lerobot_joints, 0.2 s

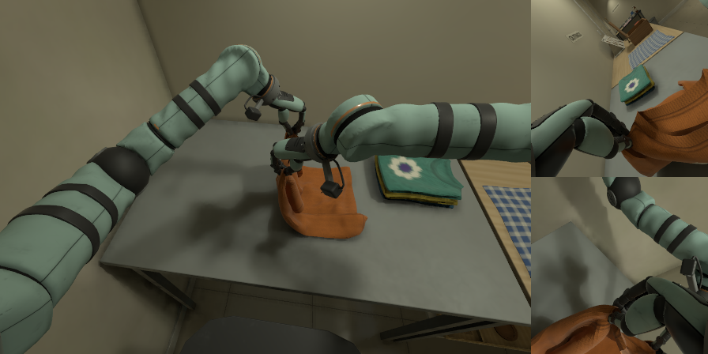R joints 89 48 -79 115 79 -53 38, 443 18 214, 18 2 -98, 34 94 8, 0, tips 14 38 103, 19 48 105, 5 44 104. L joints 67 26 -35 74 97 -86 2, 580 14 211, 3 -8 -100, -38 92 -8, 0, tips 15 -36 104, 19 -47 106, 6 -41 104. Torso joints 275. Base. Head 8 46. Camera 121 11 597, 62 10 -78, 14 -99 -1
{"right_j1.pos": 89.2, "right_j2.pos": 48.4, "right_j3.pos": -79.4, "right_j4.pos": 115.4, "right_j5.pos": 79.1, "right_j6.pos": -53.0, "right_j7.pos": 38.2, "right_grip.pos": 0, "right_thumb_x.pos": 14.3, "right_thumb_y.pos": 38.2, "right_thumb_z.pos": 102.6, "right_index_x.pos": 18.8, "right_index_y.pos": 48.3, "right_index_z.pos": 105.3, "right_middle_x.pos": 5.2, "right_middle_y.pos": 44.1, "right_middle_z.pos": 103.7, "left_j1.pos": 67.0, "left_j2.pos": 26.3, "left_j3.pos": -34.8, "left_j4.pos": 74.2, "left_j5.pos": 97.4, "left_j6.pos": -85.6, "left_j7.pos": 1.5, "left_grip.pos": 0, "left_thumb_x.pos": 14.8, "left_thumb_y.pos": -35.8, "left_thumb_z.pos": 103.9, "left_index_x.pos": 18.7, "left_index_y.pos": -46.8, "left_index_z.pos": 105.7, "left_middle_x.pos": 5.8, "left_middle_y.pos": -40.9, "left_middle_z.pos": 103.9, "t1.pos": 275.3, "forward.pos": 0.0, "left.pos": 0.0, "turn_left.pos": 0.0, "pan.pos": 8.0, "tilt.pos": 46.0}

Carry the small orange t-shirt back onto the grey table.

{"right_j1.pos": 87.2, "right_j2.pos": 40.7, "right_j3.pos": -80.9, "right_j4.pos": 110.5, "right_j5.pos": 73.9, "right_j6.pos": -53.8, "right_j7.pos": 41.5, "right_grip.pos": 0, "right_thumb_x.pos": 18.0, "right_thumb_y.pos": 68.0, "right_thumb_z.pos": 83.2, "right_index_x.pos": 16.4, "right_index_y.pos": 24.6, "right_index_z.pos": 92.6, "right_middle_x.pos": 4.1, "right_middle_y.pos": 35.7, "right_middle_z.pos": 98.8, "left_j1.pos": 62.7, "left_j2.pos": 28.6, "left_j3.pos": -34.1, "left_j4.pos": 74.9, "left_j5.pos": 97.4, "left_j6.pos": -84.9, "left_j7.pos": -2.9, "left_grip.pos": 0, "left_thumb_x.pos": 18.2, "left_thumb_y.pos": -69.8, "left_thumb_z.pos": 81.8, "left_index_x.pos": 15.3, "left_index_y.pos": -20.9, "left_index_z.pos": 91.2, "left_middle_x.pos": 3.9, "left_middle_y.pos": -31.7, "left_middle_z.pos": 98.3, "t1.pos": 275.3, "forward.pos": 0.0, "left.pos": 0.2, "turn_left.pos": 0.0, "pan.pos": 7.9, "tilt.pos": 46.0}
